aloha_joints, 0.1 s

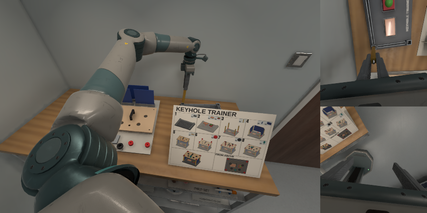R joints 131 47 -99 115 -56 98 -112, 467 -234 415, 0 0 -100, 0 -100 0, 128. L joints 107 46 -118 66 -73 80 -28, 715 472 179, 0 0 -100, -69 -72 0, 15. Torso joints 744. Base. Head 47 41. Camera 113 63 628, 51 56 -66, 74 -68 0
[1.863, 0.806, -2.063, 1.148, -1.274, 1.398, -0.494, 0.12, 2.285, 0.823, -1.728, 2.006, -0.979, 1.702, -1.957, 1.00, 0.744, 0.000, 0.000, 0.000, 0.828, 0.715]

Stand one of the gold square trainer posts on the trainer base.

[1.854, 0.805, -2.061, 1.141, -1.268, 1.398, -0.501, 0.00, 2.285, 0.823, -1.728, 2.006, -0.979, 1.702, -1.956, 1.00, 0.744, 0.000, 0.000, 0.000, 0.828, 0.715]
